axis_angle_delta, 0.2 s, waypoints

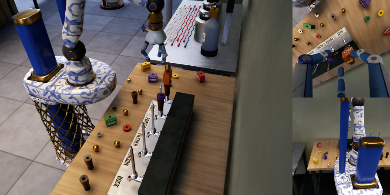R 473 46 348, 1 0 -100, 90 45 1, 57, tips 0 -37 146, 31 18 146, -32 18 147. Base. Camera 763 -865 941, -27 70 -66, 94 33 -4

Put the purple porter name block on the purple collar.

position: -5.1 10.5 -7.2; rotation: 0.23 0.22 -0.95 1.6; gripper: 5.7; thumb: 0.0 0.0 0.0; index: 0.1 0.0 0.0; middle: 0.0 0.0 0.0
base: 0.0 0.0 0.0
